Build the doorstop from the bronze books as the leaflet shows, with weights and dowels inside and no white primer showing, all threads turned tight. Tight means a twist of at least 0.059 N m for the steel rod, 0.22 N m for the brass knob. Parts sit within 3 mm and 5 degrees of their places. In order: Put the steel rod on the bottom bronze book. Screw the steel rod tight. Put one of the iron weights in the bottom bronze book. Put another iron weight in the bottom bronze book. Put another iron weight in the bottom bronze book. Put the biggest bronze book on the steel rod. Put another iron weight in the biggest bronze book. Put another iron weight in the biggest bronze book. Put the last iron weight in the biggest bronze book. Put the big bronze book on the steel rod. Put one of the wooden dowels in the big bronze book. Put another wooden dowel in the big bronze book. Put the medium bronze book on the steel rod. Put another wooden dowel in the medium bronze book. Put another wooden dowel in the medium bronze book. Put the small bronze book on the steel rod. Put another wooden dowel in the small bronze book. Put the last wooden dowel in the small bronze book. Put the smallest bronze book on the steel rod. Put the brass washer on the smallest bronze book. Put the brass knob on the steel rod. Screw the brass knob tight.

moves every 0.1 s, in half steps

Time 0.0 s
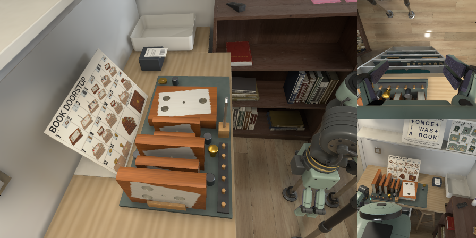C549 R565642306500600500485500401120e643614275

hold
B500502498
B501507492
B503515484
B505522476
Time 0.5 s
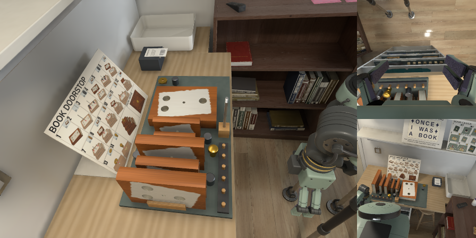C549 R562642306500600500482500402120e640614273

B506528470
B508533464
B508536460
B509539457
B509539457
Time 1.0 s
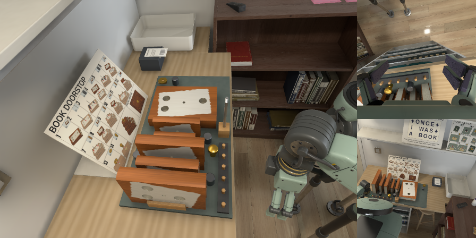C549 R549642305500600500468500405120e622614262

B509538457
B509537459
B508534462
B507530468
B505523474
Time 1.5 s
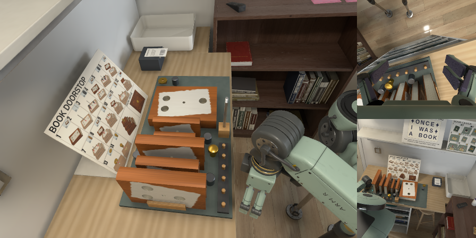C549 R536642306500600500455500411120e602614253

B503516482
B502509489
hold
hold
hold
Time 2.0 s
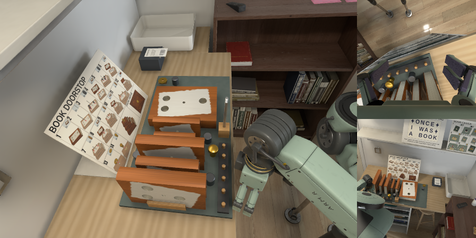C549 R534642307500600500452500412120e596614251

hold
hold
hold
R513490529504508493500e498464509
R527480558507516482500e483442517
R534472579509522476500e458448520
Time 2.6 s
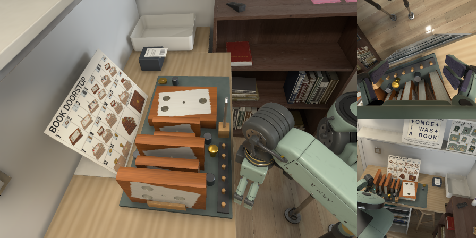C549 R537640313506600502447505415120e595608253

R537470587511526473500e440464520
R539468588511526473500e423482522
R540468590511526473500e417488525
R540468590513526472500e419482532
R540468590513526472500e423476538
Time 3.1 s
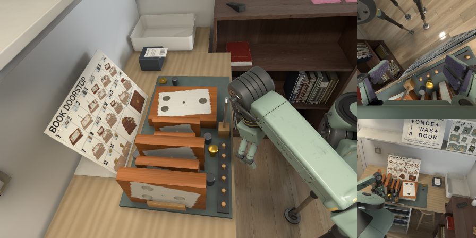C549 R547632336530595507433527431120e576601260

R540466590513526472500e412490544
R540466587513524472500e397518547
R541464583513524472500e393528555
R541462577513526472500e409512560
R543456574513526472500e414514567
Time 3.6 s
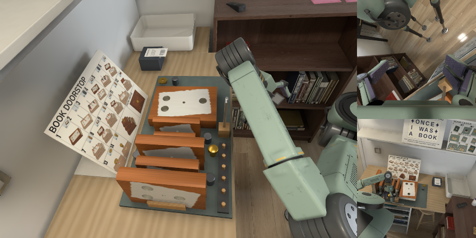C549 R558622359555583506428551452120e551601275

R542452568511526473500e416520571
R543448558511526473500
R545444552509524474500
R549434550496522479500e442490590
R553426546480522486500e443480611
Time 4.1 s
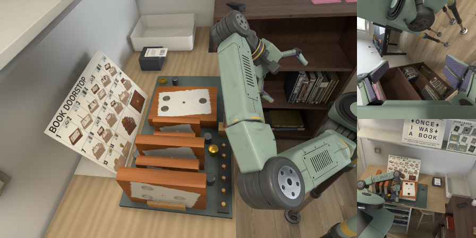C549 R570607374572569495433568471120e533602296

R555418537475522490500e449480626
R557410528472522490500e455488634
R556408517472520490500e467494633
R557404513474520491500e477496633
R556402507474520491500e488498632
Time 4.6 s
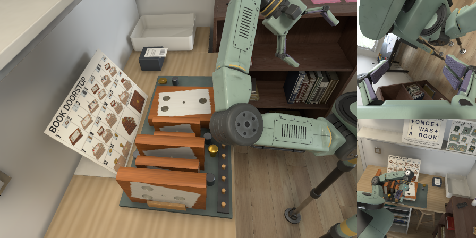C549 R585583381573558464432566468120e523598331

R554400500474522491500e499498631
R548402495472522490500e509502628
R542400490469522490500e517504625
R530406486469522490500e521508613
R518414478471524492500e525510596
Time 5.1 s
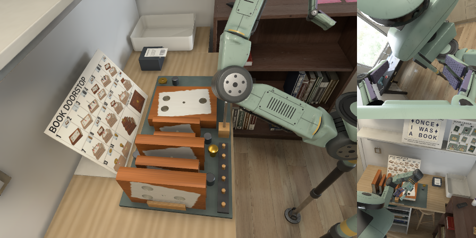C549 R597557380566541437429562466120e526597364

R504420467477524499500e531502585
R493434464487522507500e536492570
R492458475493516505500e524492543
hold
hold
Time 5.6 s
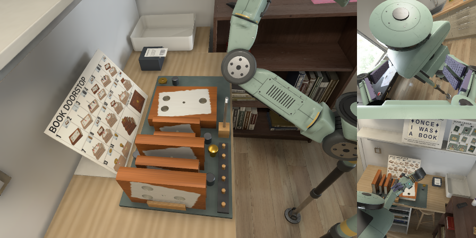C549 R597543373554534424423556471120e533596378

R500500500
hold
hold
R482478475502512510500e522490531
R462458448505524522500e553488577
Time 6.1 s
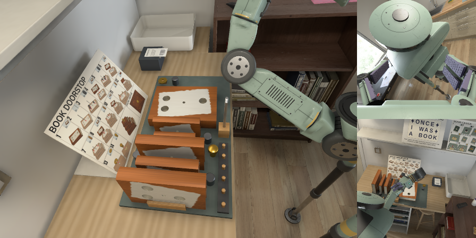C549 R595541372551536422421555473120e535595381

R446456433507528526500e581496610
R432466429507528526500e592498606
R420480430504528527500e582492580
R418492436504528527500e559486545
R421506446504530527500e542494531
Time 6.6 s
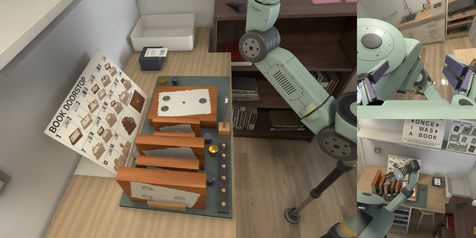C549 R577534354520550416406534497120e554593402

R425518459507528526460e539502532
R429532473512518523460e531504528
R436542487519506518460e535502526
R441554496527494514460e568492537
R448562507531486512460e607476543
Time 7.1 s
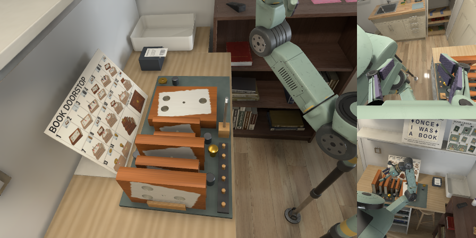C549 R559543347502564423402515510097e566592409

R452572518532484511460e637460537
R453582526534484509460e648446518
R457588534532484508461e635442496
R459592541531484510500e599454486
R459596544531484510500e561474488
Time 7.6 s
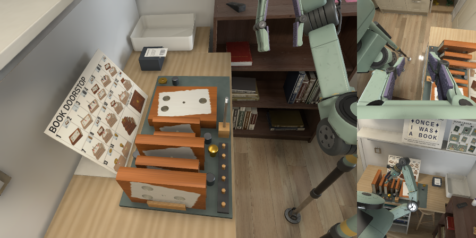C549 R546565355507584445400506497052e599580412

R459594541531486510500e523494498
R459596541534486509500e501510508
R459596544534484509500e487522515
R459592541531484510500e485526516
R459594541532484511500e485528516
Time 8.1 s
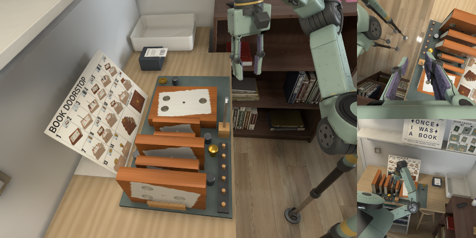C549 R535591366506596472401501483040e599584415

R461592538532484511500e487526515
R467588535531484510500e489524514
R475572524525488507500
R485556516518492507500
R492536506512494504500
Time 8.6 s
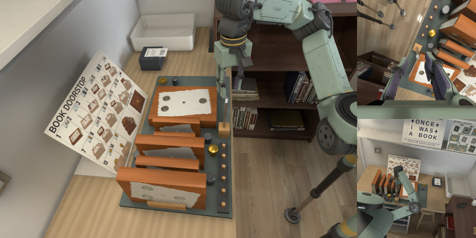C549 R528613374501600497404500471040e597590418

R497522503
R499510502
R500504500502500501500
R500502500
hold
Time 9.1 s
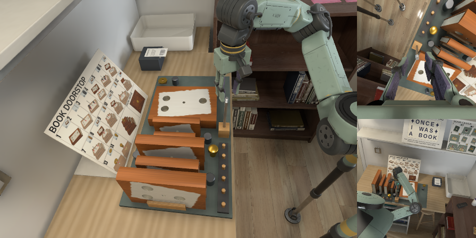C549 R527616375500600500405500469040e597591419

hold
R500518500
R498538499
R498542499
R499536502
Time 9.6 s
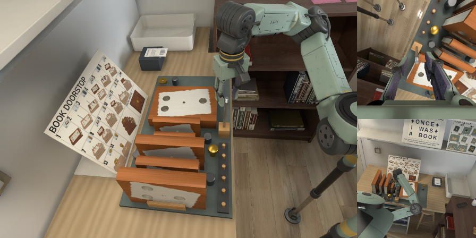C549 R527622374500600500405500469040e597594421

R500530500
R500528500
R500526500
R500524500
R501516498
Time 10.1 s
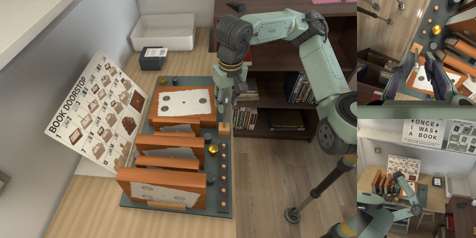C549 R527630375500600500405500469040e598598422

hold
hold
R499498502500500500460
hold
R500500500
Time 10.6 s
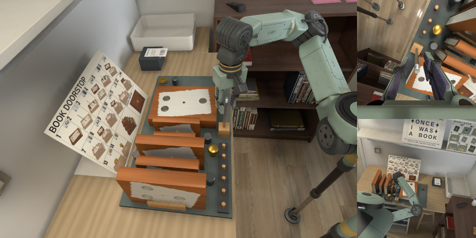C549 R527630375500600500405500469031e598598422

hold
hold
hold
hold
hold
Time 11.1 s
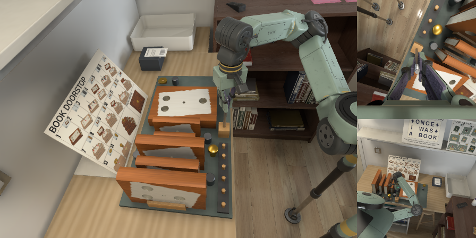C549 R527630374500600500405500469007e598598422

hold
hold
hold
hold
R500472500e502480491
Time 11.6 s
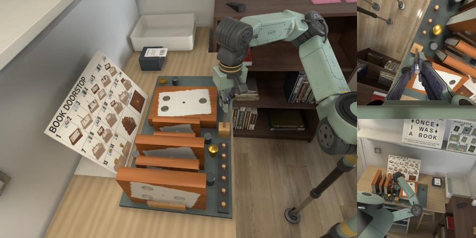C549 R527630374500600500405500469007e598598422

R500446500
R496432502500496500500
R488436508500488500500
R473456524500472500500
R457476540502456501500e473500496
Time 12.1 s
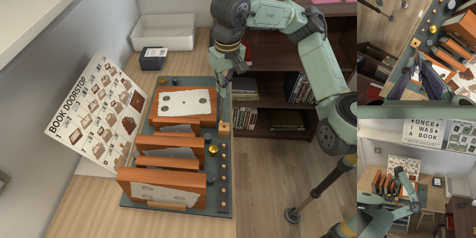C549 R523615378500600499411500455006e594593420

R444492550500446500500e471500494
R439496553502442501500e471496492
R432500561502438501500e465498492
R430502564502438501500e454510493
R428502566502438501500e448514491
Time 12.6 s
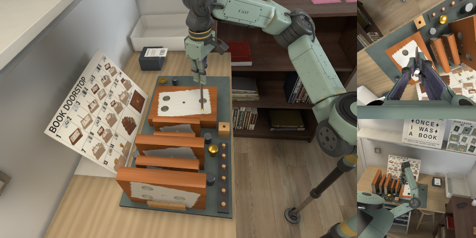C549 R506615394501600499448500415006e584593418

R430504564502438501500e450508488
R441502553502442501500e460500486
R453502542503448503500e467498486
R465502531503464503500e478500489
R473502524502480501500e481500492
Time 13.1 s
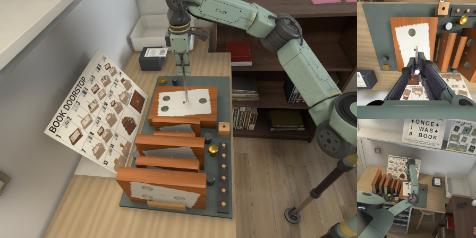C549 R493615406501600500489500401006e573595414

R480502518502490501500
R487504510
R493502505
R497500503499498502500
R499500502
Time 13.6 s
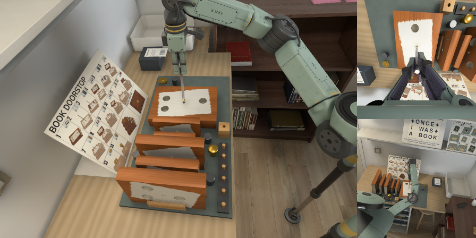C549 R490616408500600500492500400006e571595414

R500500500500500500500
hold
hold
R500508500
R500518500
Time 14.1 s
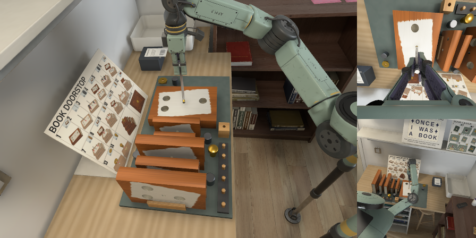C549 R490617408500600500492500400006e571595414

R500520503
R500514503
R500508500
hold
hold
hold
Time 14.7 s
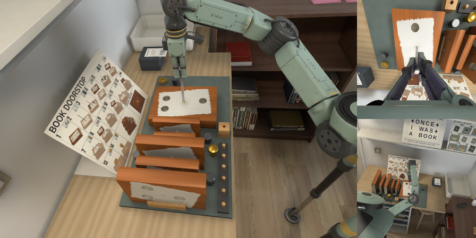C549 R490620408500600500492500400006e572597415

hold
R503502500
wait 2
R503502500498546499500
R503502500498592499500
R501502498500610500500
R501502498500614500500
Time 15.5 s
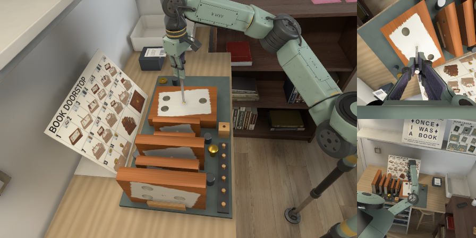C549 R490620408500600500434500425006e573595414

R501502498500614500500
R501502498500610500500
R501502498500610500500
R501502498500612500500e514472489
R501502498500612500500
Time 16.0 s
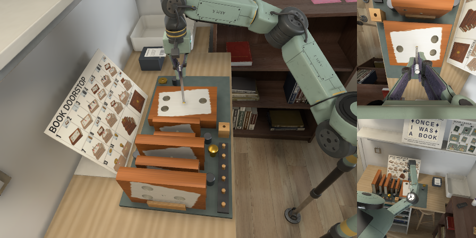C549 R490620408500600500402500519006e575589412

R500502497500610500500e505492497
R500502497500610500500
R500502497500610500500e502502501
R498502499500612500500e502504501
R498502499500612500500e503500500
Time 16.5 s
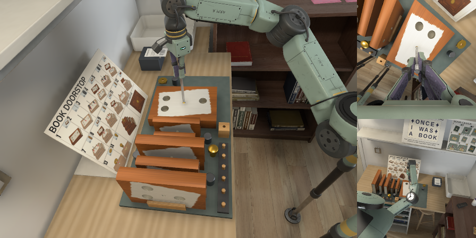C549 R490620408500600499466501594006e576587411

R498500499500610500500e502504501
R498500499500612500500
R498500499500610500500e502504501
R500500500500610500500
R500500500500610500500e499502502
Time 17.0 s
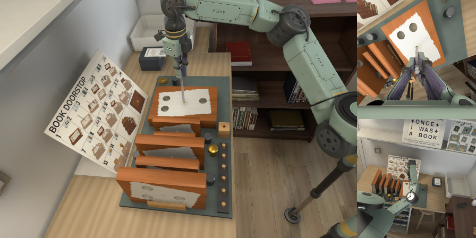C549 R490620408500600500564500577006e576587411

R500500500500610500500e499504502
R499500502500610500500e500500500
R500500500500610500500e499502502
R500500500500614500500
R500500500500612500500e500502500
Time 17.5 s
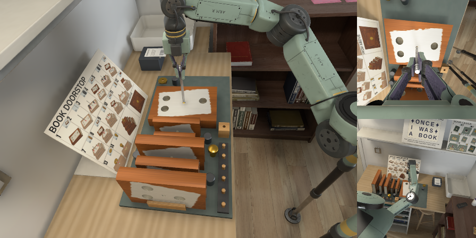C549 R490620408500600500599500485006e576587411

R502500501500610500500
R502500501500612500500e504490495
R502500501500610500500
R500500500500604500500
R500500500500564500500
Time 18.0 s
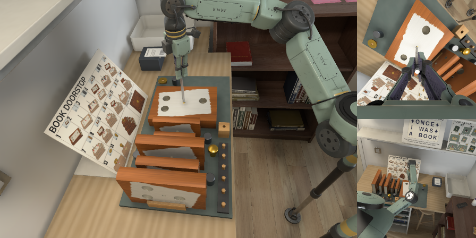C549 R490620408500600500543500410006e577583409

R500500500500524500500
hold
hold
R500500500500494500518
R500500500500482500500
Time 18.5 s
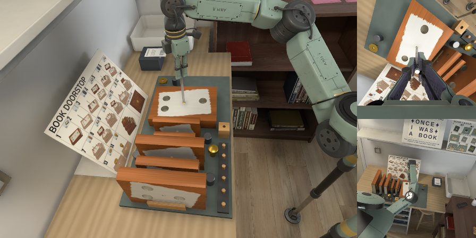C549 R490620408500600500542500409007e577583409

R500500500500446500500
R500502497500410500500
R498502499500394500500
R498500499500390500500
R498500499500390500500
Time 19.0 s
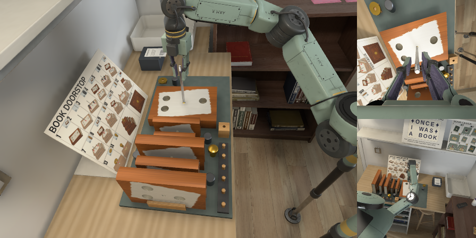C549 R489620408500600500596500473024e575588411

R501500498500390500500
R501500498500392500500
R501500498501392498500
R500500497501390498500
R500500500500392500500
